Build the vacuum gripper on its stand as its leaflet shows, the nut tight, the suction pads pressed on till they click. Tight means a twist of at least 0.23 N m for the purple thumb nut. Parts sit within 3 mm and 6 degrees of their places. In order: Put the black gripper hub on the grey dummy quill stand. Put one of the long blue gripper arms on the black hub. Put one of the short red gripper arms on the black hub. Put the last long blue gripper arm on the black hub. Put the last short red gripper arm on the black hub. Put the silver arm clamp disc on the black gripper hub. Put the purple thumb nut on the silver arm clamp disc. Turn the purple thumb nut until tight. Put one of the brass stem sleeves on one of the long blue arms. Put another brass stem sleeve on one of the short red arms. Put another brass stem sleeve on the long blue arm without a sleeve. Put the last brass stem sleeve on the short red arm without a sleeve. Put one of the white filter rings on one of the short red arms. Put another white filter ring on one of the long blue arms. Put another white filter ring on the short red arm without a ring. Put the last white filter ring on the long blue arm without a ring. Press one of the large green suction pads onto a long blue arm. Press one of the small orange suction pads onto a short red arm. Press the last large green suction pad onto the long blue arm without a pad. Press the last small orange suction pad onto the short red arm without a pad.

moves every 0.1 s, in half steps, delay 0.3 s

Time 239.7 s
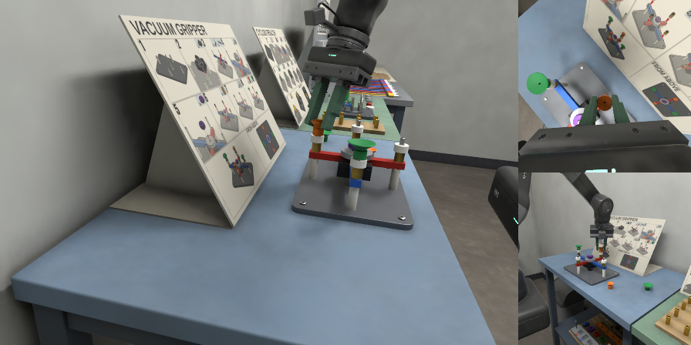C521 R528535404474594478435500576026e601410394

hold
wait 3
R502498500
hold
hold
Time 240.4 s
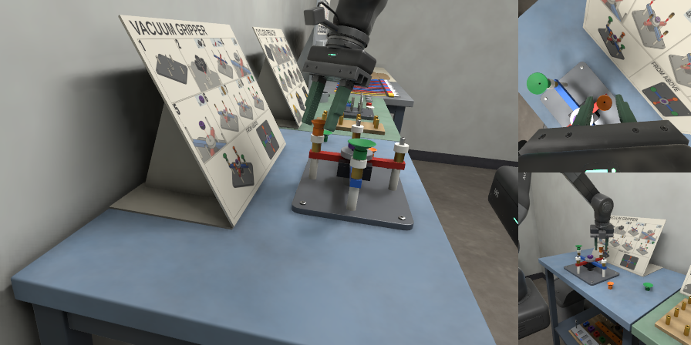C521 R528535404474594478435500576050e601410394

R502494500
R502484500
R503468503
R504452507
R511460530502500498500
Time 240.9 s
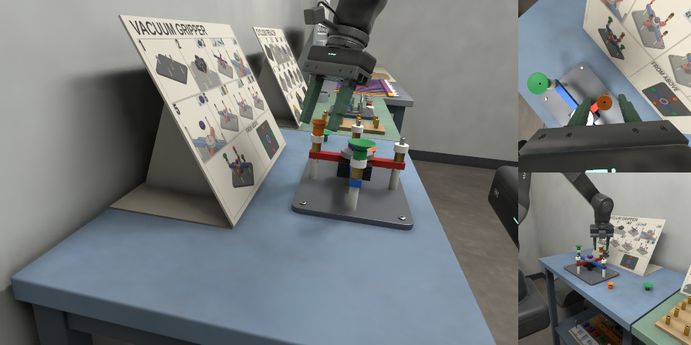C521 R528534404474594478435500576051e601409394

R517490568507500492500
R521514596508502490500
R525526601510502490500
R526528601510502490500
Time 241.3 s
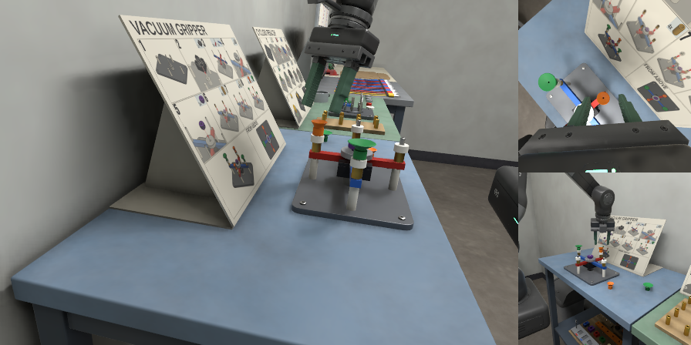C521 R529526409475595479435500576051e606408396

R526528599510500490500
R525530601510500490500
R524532599510502490500
R524532599510502490500
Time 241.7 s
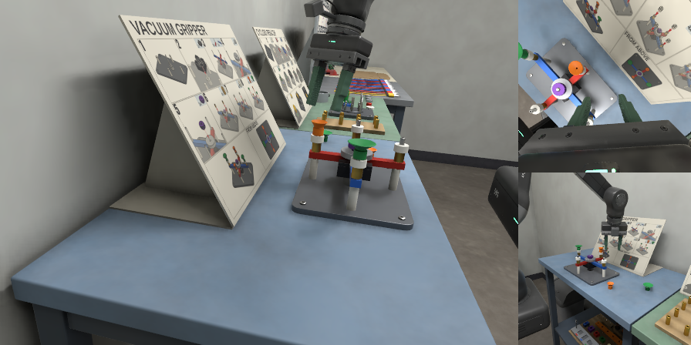C521 R534532430483597485436500577051e600411404

R526532597510502490500
R525534595510500490500
R524534589510500490500
R521532577508502492500
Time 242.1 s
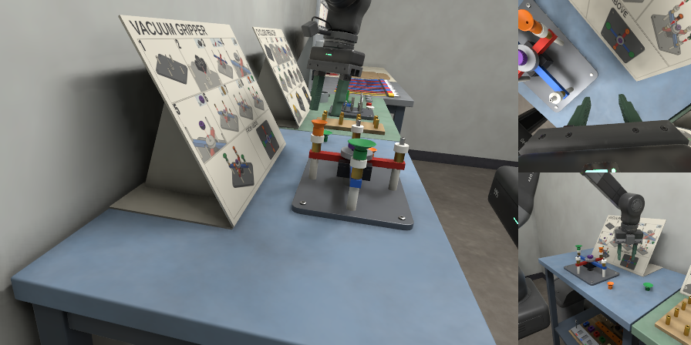C521 R539539452490599492436500577051e594416414

R517530566507502492500
R513528550507500494500
R510528537505500497500
R507524521503500497500
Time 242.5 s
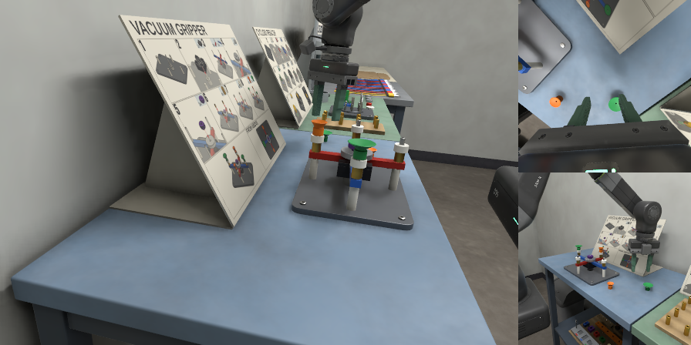C521 R544546470497600497437500578051e589422424

R502516510
R500510500
hold
hold
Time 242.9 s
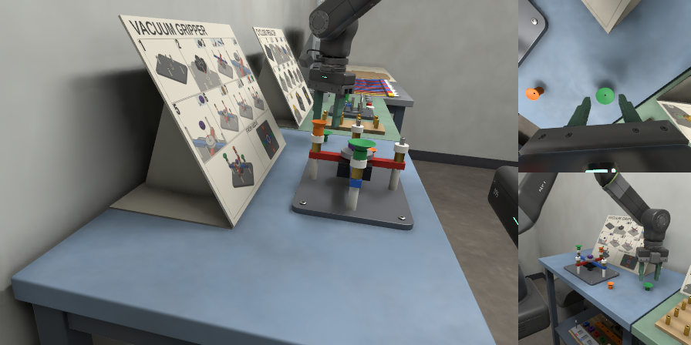C521 R545552477500600500437500578051e586426428

hold
hold
hold
R502498498
hold
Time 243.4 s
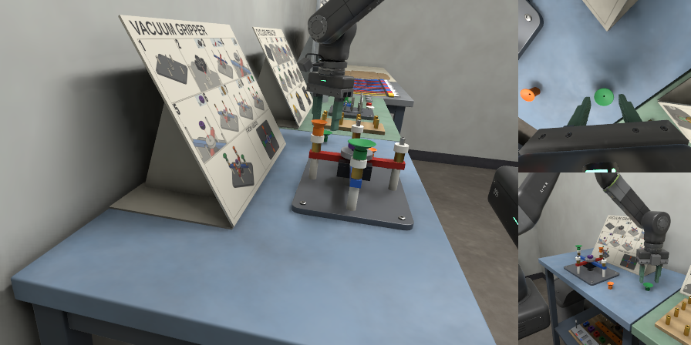C521 R545553477500600500437500578051e586426428

hold
R502504498
R502512498
R502520498
R502524498
R502520498
R502512498
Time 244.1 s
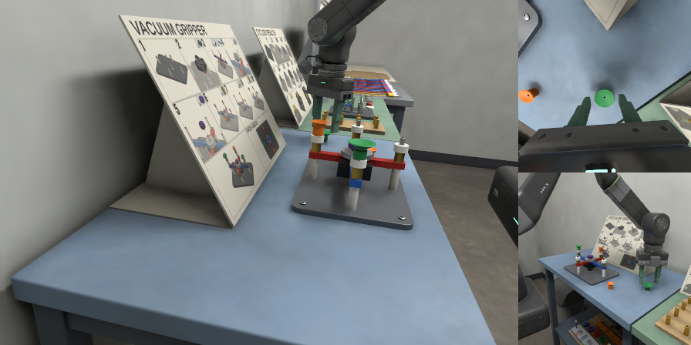C521 R545555477500600500437500578051e585427429

hold
R502500500
hold
hold
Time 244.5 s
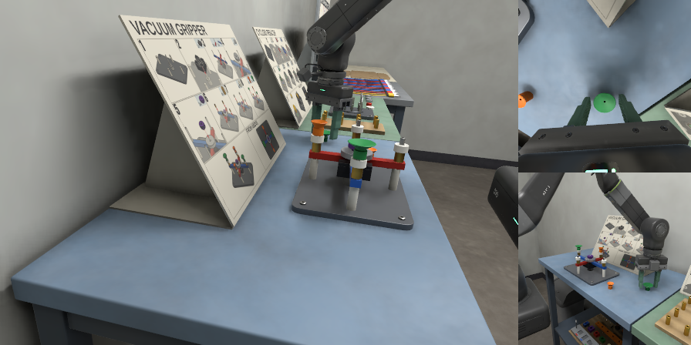C521 R545558477500600500437500578051e583429430

R502498498500500500482
hold
hold
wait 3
R502496498
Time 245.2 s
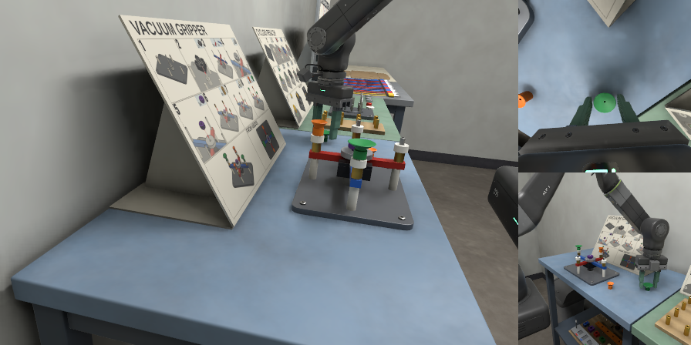C521 R545559477500600500437500578038e583429430

R502488498
R501476496
R503460479
R507448457
R510440434
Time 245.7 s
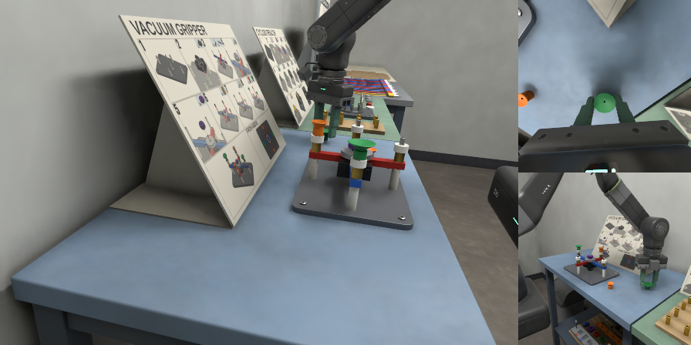C521 R545556476500600500437500578038e584428429

R511438420
R511440411
R512446407
R512450407
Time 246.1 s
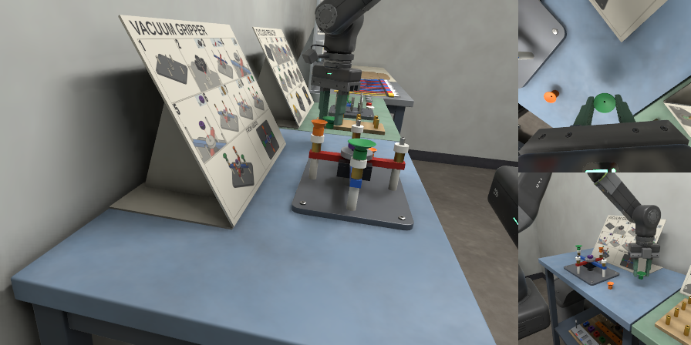C521 R547544464500600500437500578038e592418418

R513454409
R512460415
R511466422
R510474432
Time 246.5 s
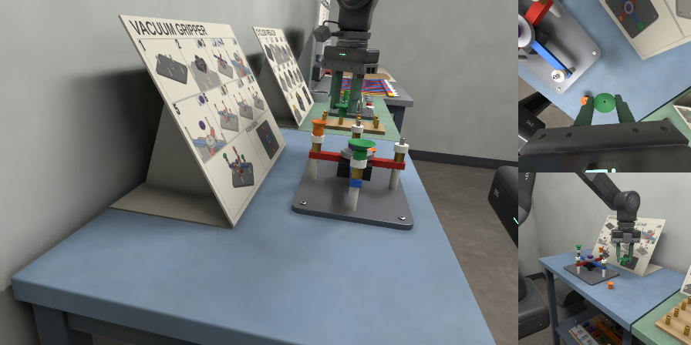C521 R549534445500600500437500578038e602410405

R508482443
R506494456
R505506468
R502510483
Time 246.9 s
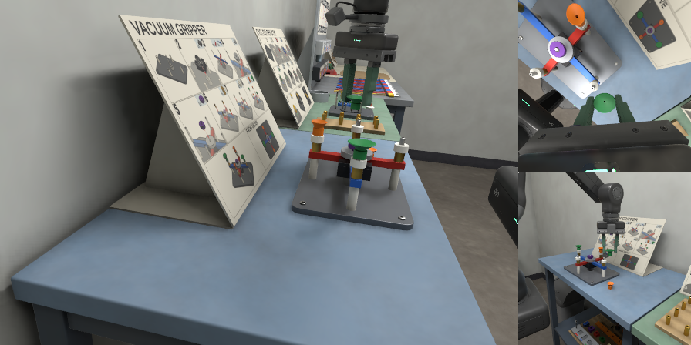C521 R551528431500600500437500578038e609407398

R501510494
R502506498
R502502500
hold
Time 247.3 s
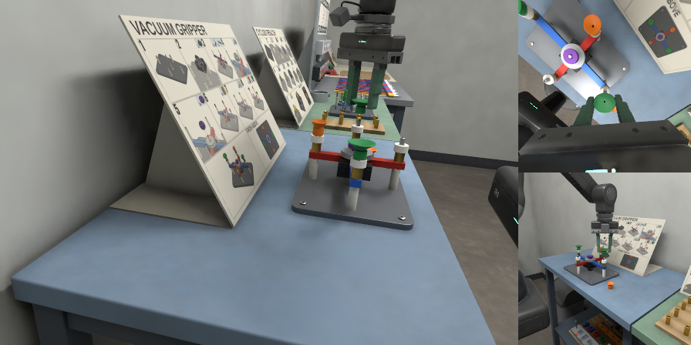C521 R551529426500600500437500578038e611406396

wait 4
R502500502
hold
hold
hold
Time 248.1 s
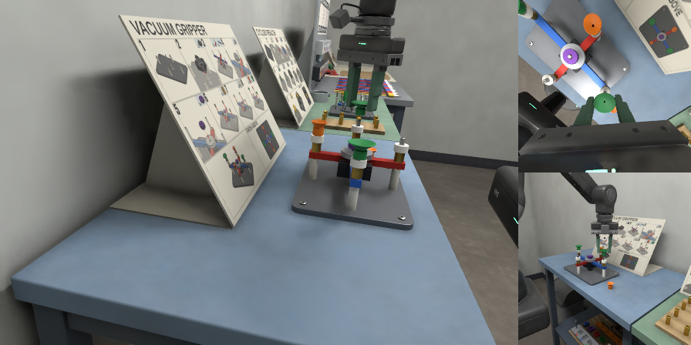C521 R552530426500600500437500578038e610406396

R500506498
R500514498
R500516500
R500514500500500502500
R502514500
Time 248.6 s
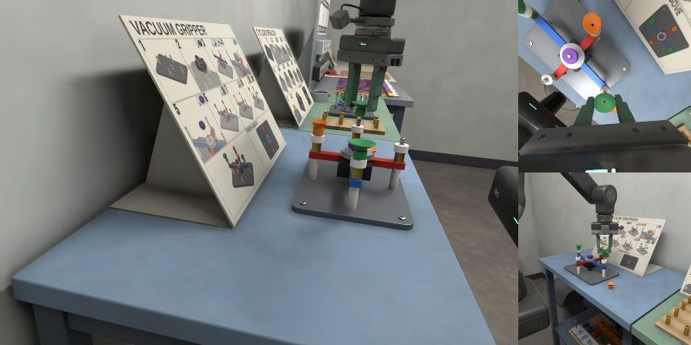C521 R552531426500600500437500578038e610406396

R502516500
R500514500
R502510500
R500508500
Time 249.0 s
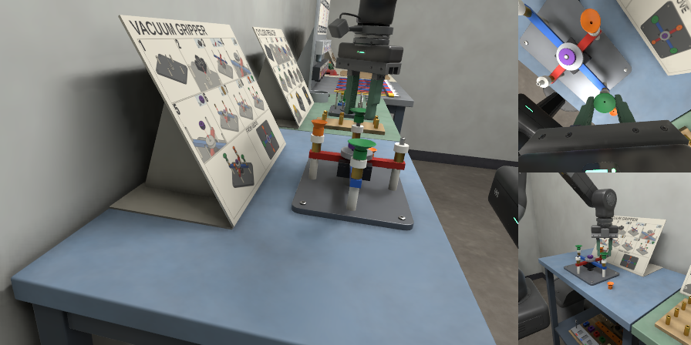C521 R551534426500600500437500578038e606408397

hold
hold
R500506500500502500500
hold
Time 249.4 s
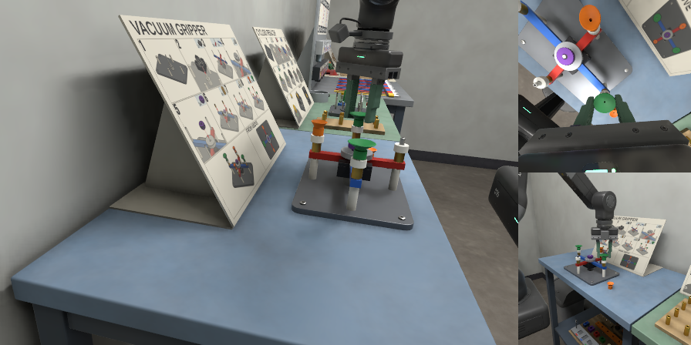C521 R551536426500600500437500577038e606408397

hold
R500502500
R500500500
R500498500
R500496500
hold
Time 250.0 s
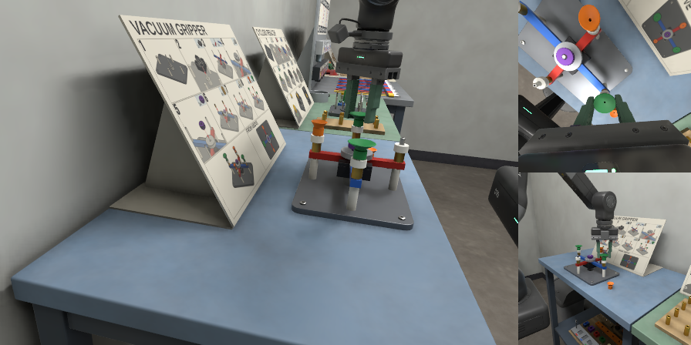C521 R551536426500600500437500578038e606408397

hold
R500496500500500500514
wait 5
R502494500
R504482499
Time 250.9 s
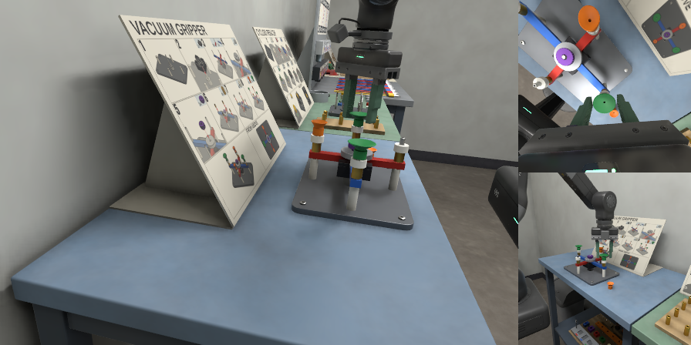C521 R551535426500600500437500578052e606408397

R504464501
R506446507
R521466520
R545518535
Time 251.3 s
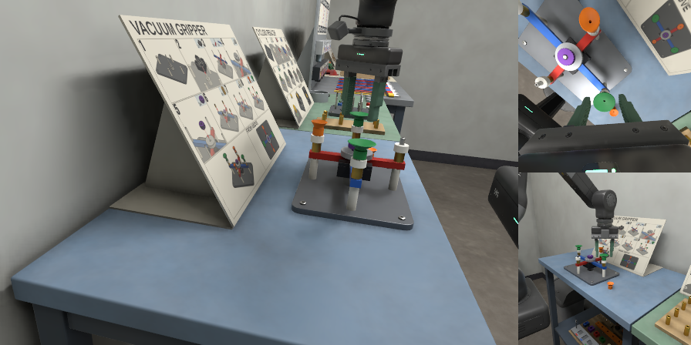C521 R551533426500600500437500578052e609407396

R559562544
R557578545
R544574543
R530566541
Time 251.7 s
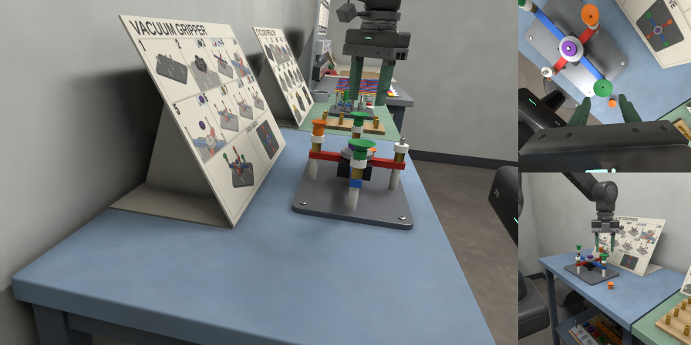C521 R558531431500600500437500578052e612406399

R516554537
R505542534
R499528523
R498520511
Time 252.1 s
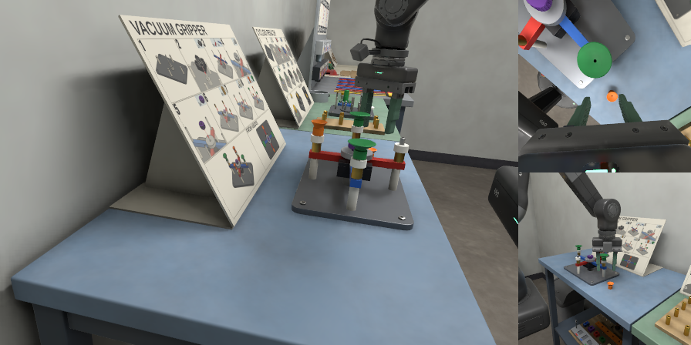C521 R566546440500600500437500578052e602411407

R500510502
hold
R502500500
hold
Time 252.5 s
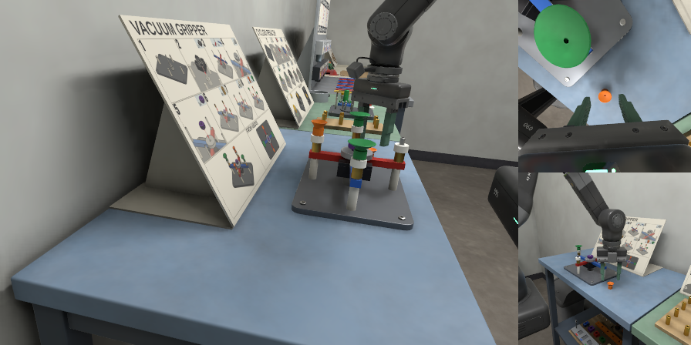C521 R566552444500600500437500578052e598413411

hold
R502506500500500500488
R502512500
R502520500
R502524498
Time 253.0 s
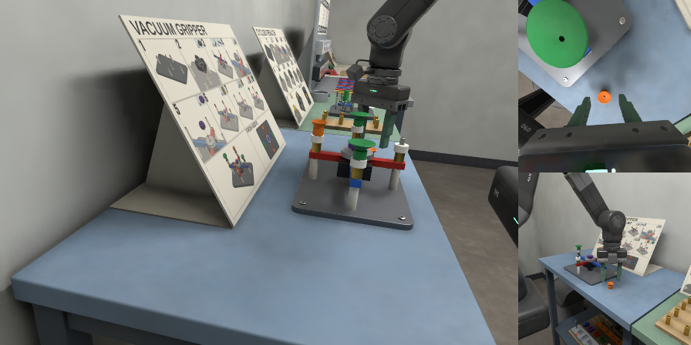C521 R566553445500600500437500578052e597414411

R502520498
R502512500
R502506500
hold
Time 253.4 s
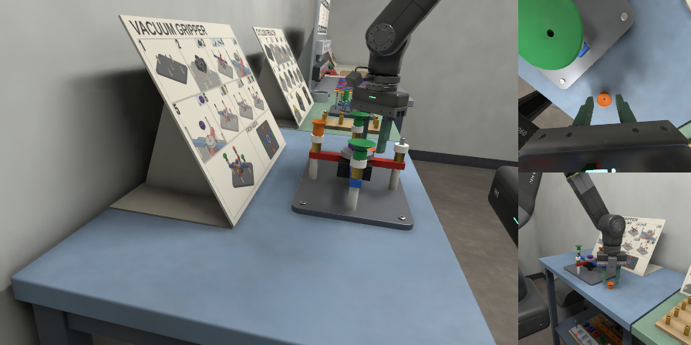C521 R566557445500600500437500578040e593416413

hold
hold
R502498500500500500482
hold
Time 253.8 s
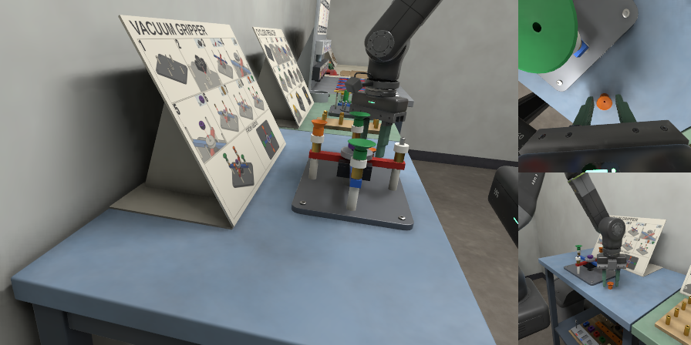C521 R566559445500600500437500578040e592417414

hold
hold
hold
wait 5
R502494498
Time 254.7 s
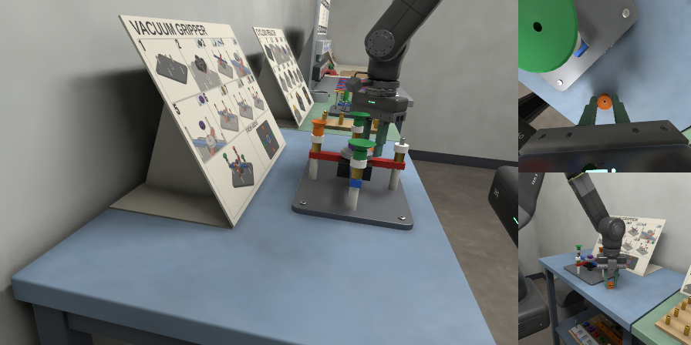C521 R566559445500600500437500578027e592417414

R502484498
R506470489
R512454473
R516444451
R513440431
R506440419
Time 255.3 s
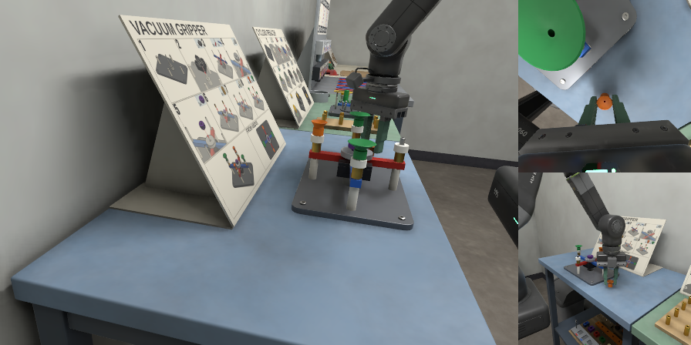C521 R567554443500600500437500578027e598413410

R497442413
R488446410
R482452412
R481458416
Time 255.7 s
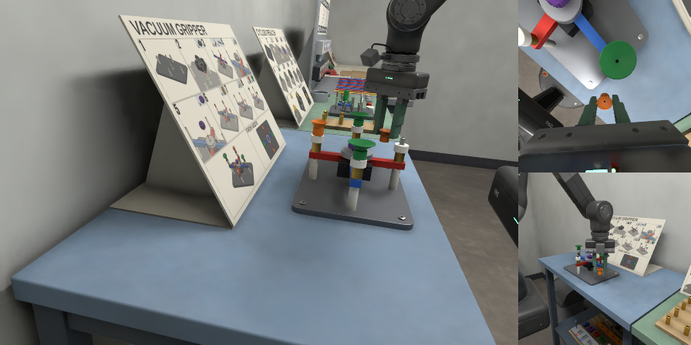C521 R568542428500600501437499578027e612406397

R481464422
R485470432
R489478441
R493490450
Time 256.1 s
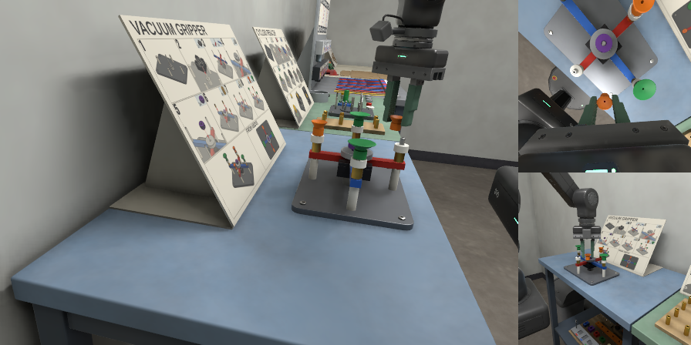C521 R565533412500600501437499578027e621403390

R496502462
R499508476
R500510490
R502508498
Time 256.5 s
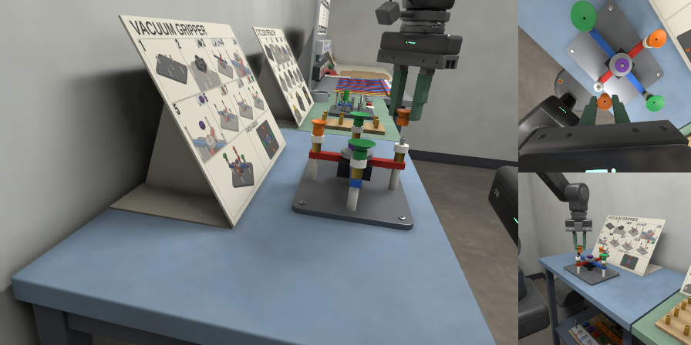C521 R563528398500600500437500578027e625402387

hold
hold
hold
R500508502
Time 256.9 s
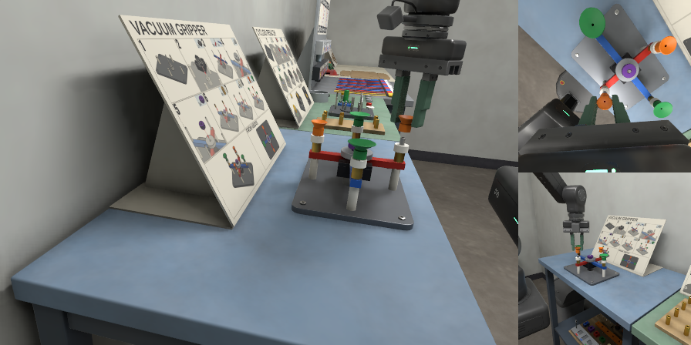C521 R563530396500600500437500578027e624403386

R500514502
R500516500
R500512500
R502514500
R502516502
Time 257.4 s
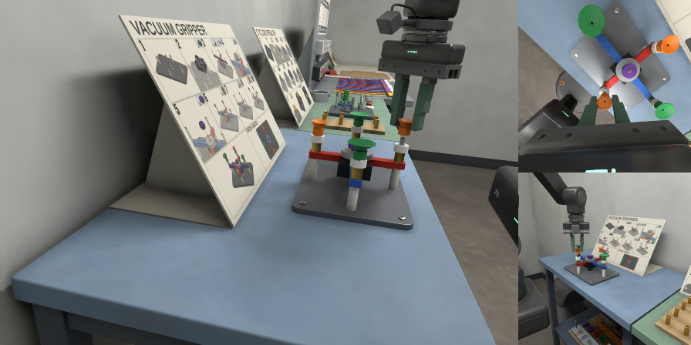C521 R563532396500600500437500578027e621403386

R500516502
R500512500
hold
hold
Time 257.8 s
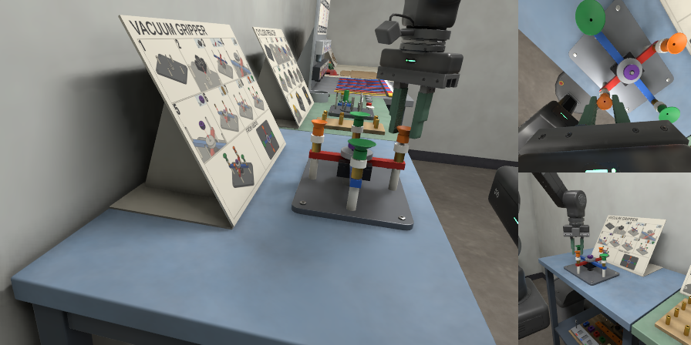C521 R563535396500600500437500578027e618404386

R502504500
R502500500
R502498500
R502496500
hold
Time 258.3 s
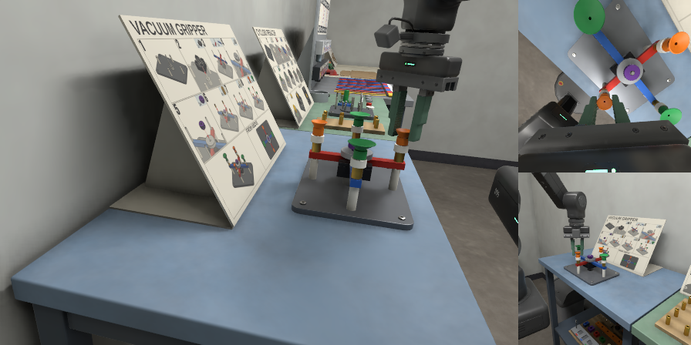C521 R563536396500600500437500578027e618404386

hold
R502496500500500500540
R502496500500500500540
R502496500500500500540
R502496500500500500540
R502496500500500500540
R500498500500500500540
R500500500500500500540
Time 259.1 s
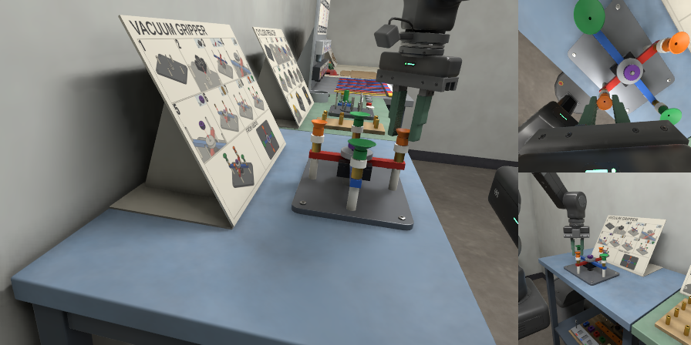C521 R563536396500600500437500578034e619404386

R500500502500500500540
R502500502500500500540
R502500500500500500540
R502500500500500500523
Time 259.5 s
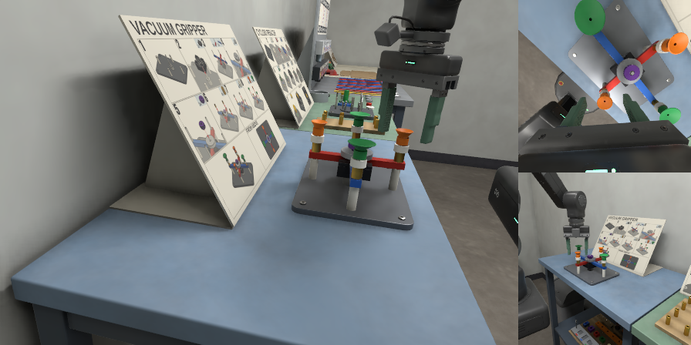C521 R562535396500600500437500578067e619404386

hold
R500494500
R500482500
R508464500
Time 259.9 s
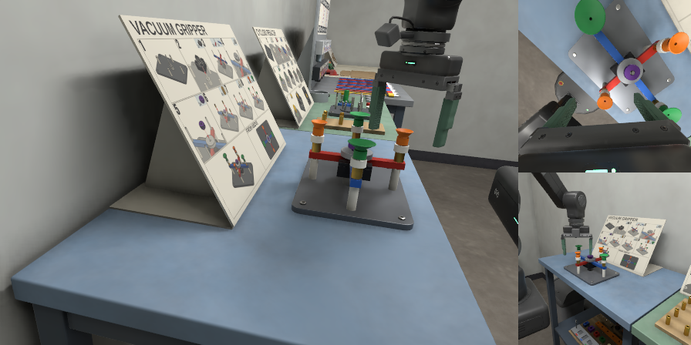C521 R563535396500600500437500578110e619404386

R520446500
R534430497
R546420496
R552422495
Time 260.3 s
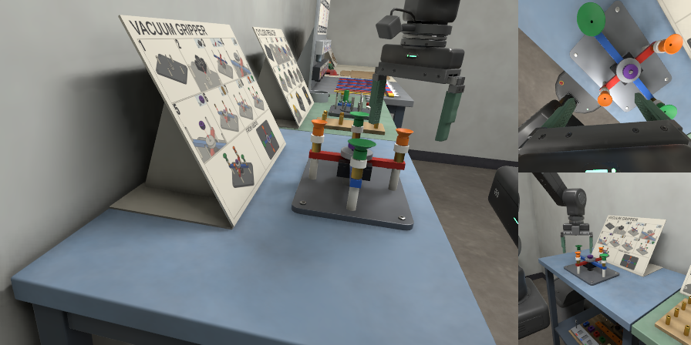C521 R563532396500600500437500578110e623403386

R548432495
R540446497
R530458497
R522472497
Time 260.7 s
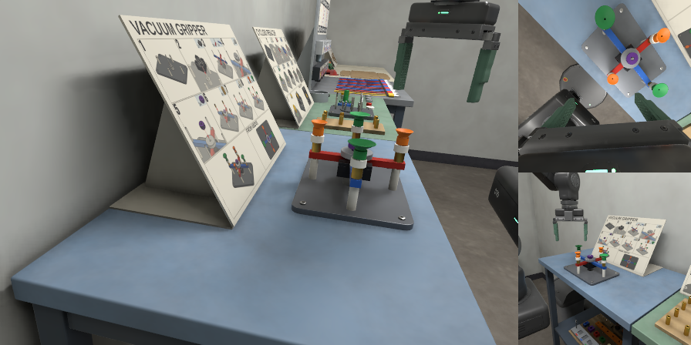C521 R573514395499600500437499578110e651401390

R516484498
R508494500
R502498500
R500500500
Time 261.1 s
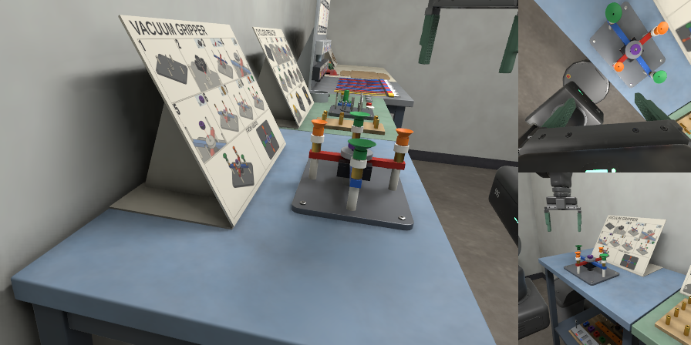C521 R579506395499600500437500578110e661403392

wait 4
R498500500
hold
R498500500
hold
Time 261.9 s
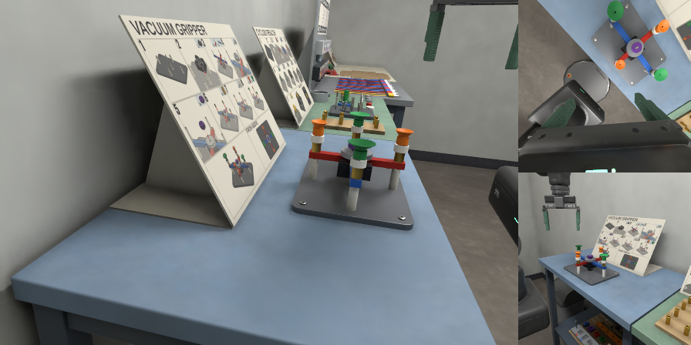C521 R580505395500600500437500578110e661403392

hold
hold
hold
hold
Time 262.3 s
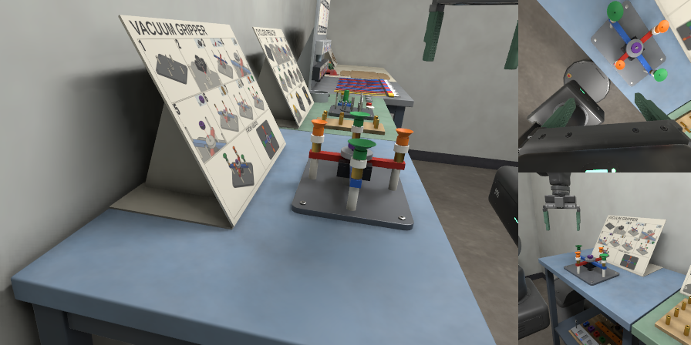C521 R580505395500600500437500578110e661403392

hold
hold
hold
hold
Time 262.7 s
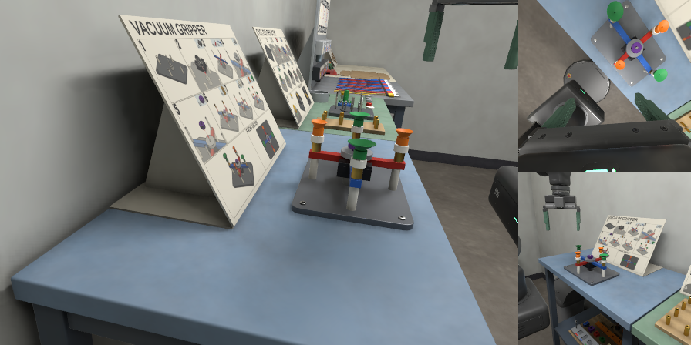C521 R580505395500600500437500578110e661403392

done
